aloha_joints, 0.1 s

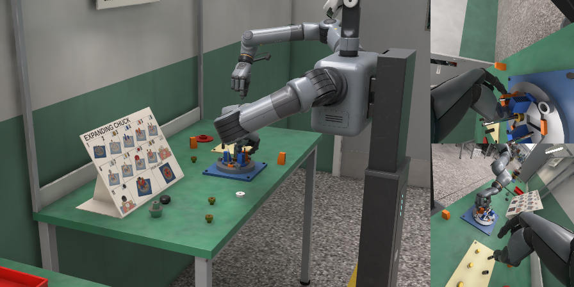R joints 94 80 -94 87 144 -70 -77, 570 -284 252, 0 0 -100, -1 100 0, 15, tips 17 24 123, 25 69 125, 6 44 75, -13 41 66. L joints 51 48 -71 119 78 -42 -69, 453 -58 81, 43 -31 -85, 63 78 4, 14, tips 17 -25 123, 25 -68 125, 6 -44 71, -13 -40 62. Torso joints 697. Base. Camera -458 1934 813, 44 -84 -31, -89 -46 0
[0.893, 0.846, -1.236, 2.075, 1.361, -0.731, -1.203, 0.15, 0.017, -0.025, 0.123, 0.025, -0.068, 0.125, 0.006, -0.044, 0.071, -0.013, -0.040, 0.062, 1.633, 1.393, -1.646, 1.516, 2.509, -1.225, -1.336, 0.16, 0.017, 0.024, 0.123, 0.025, 0.069, 0.125, 0.006, 0.044, 0.075, -0.013, 0.041, 0.066, 0.697, 0.000, 0.000, 0.000]

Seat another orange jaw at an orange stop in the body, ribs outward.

[0.916, 0.860, -1.212, 2.111, 1.376, -0.756, -1.172, 0.17, 0.017, -0.022, 0.123, 0.025, -0.071, 0.125, 0.006, -0.044, 0.073, -0.013, -0.040, 0.066, 1.634, 1.394, -1.646, 1.516, 2.509, -1.225, -1.337, 0.16, 0.017, 0.024, 0.123, 0.025, 0.069, 0.125, 0.006, 0.044, 0.074, -0.013, 0.041, 0.066, 0.697, 0.000, 0.000, 0.000]
